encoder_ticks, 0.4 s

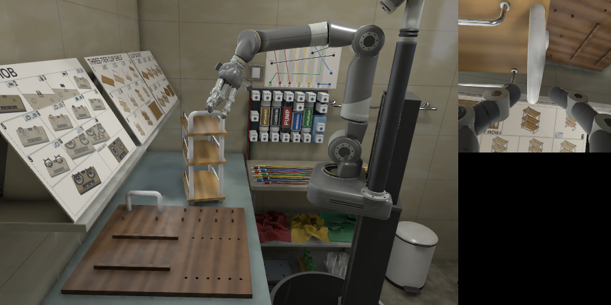R joints -3 -8 7 106 2 63 -139, 556 160 420, 44 32 -84, -57 82 2, 33, tips 0 -29 176, 30 110 169, 0 27 178, -30 109 169. Torso joints 693. Camera 68 1226 647, 34 -88 -33, -93 -37 3
2019,1960,2131,3251,2069,2760,466,33,0,-29,176,30,110,169,0,27,178,-30,109,169,693

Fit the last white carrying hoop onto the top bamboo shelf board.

1983,2039,2229,3139,1856,2756,677,36,0,-30,176,30,124,158,0,28,178,-30,124,158,693
